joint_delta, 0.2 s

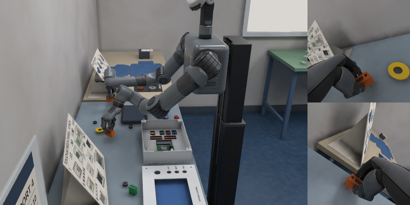R joints 23 25 0 60 -12 -85 92, 563 -532 60, 1 0 -100, -7 -100 0, 17, tips 17 31 123, 25 64 124, 6 64 124, -13 42 57. L joints 46 4 -73 70 13 -99 118, 542 -53 64, 0 1 -100, -71 -71 0, 17, tips 17 -30 123, 25 -63 124, 6 -64 124, -13 -41 58. Torso joints 761. Base. Camera 400 1526 928, -6 -91 -41, -100 6 1

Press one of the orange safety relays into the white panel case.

R499500500502500498500485t502518494i499491497m500490496r500500499 L509559487599505509444485t502485496i499508498m500506498r500500500
